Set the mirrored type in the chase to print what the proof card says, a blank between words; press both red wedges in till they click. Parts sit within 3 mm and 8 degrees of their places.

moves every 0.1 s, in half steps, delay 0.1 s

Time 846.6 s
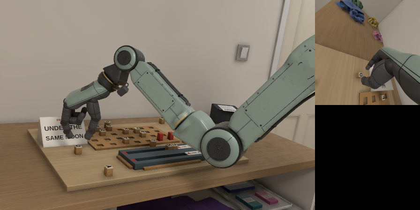C513 R452582483498600508404500471016t519532648i520581650m508552589r487548579e548563449

R500512504482446494500
R499516503486464493500
R500510500491482495500
R500502500
hold
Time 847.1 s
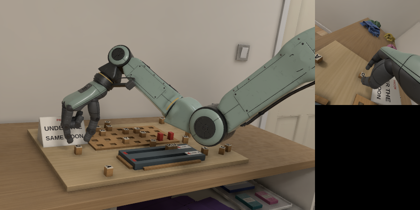C513 R452584483500600500414500450016t519532648i520581650m508552589r487548579e543556457

hold
R500516500t500501501i500496500
R500528500t500504501i500494500
R502526499t501505500i501494500
R500516500501500502500t500506500i501493500
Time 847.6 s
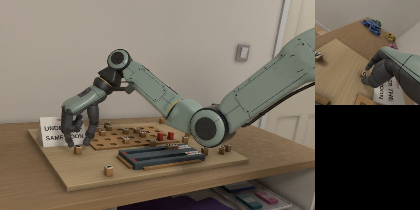C513 R452589483500600500413500450009t519535649i521575651m508553589r487548579e544557456

R500508500t500506500i501494500
Rt500505500i501494500
Rt500502499i500497499
Rt501505498i501493498m500500498r500500498
R502498499t501507497i501492497m500500496r500500496
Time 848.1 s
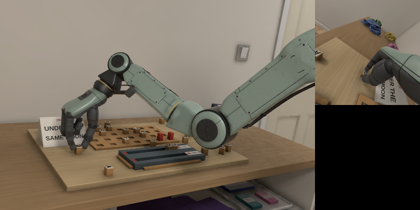C513 R452589483500600500413500450005t519538649i521571651m508553588r487548578e544558456

R504480500500502500500t501511497i501490497
R510460504500508500500m500500496r500500496
R532456510500524500500t501511497i502490497m500500496r500500497
R556462516500540500500m500500496r500500497
R573472519500552500500m500500496r500501497
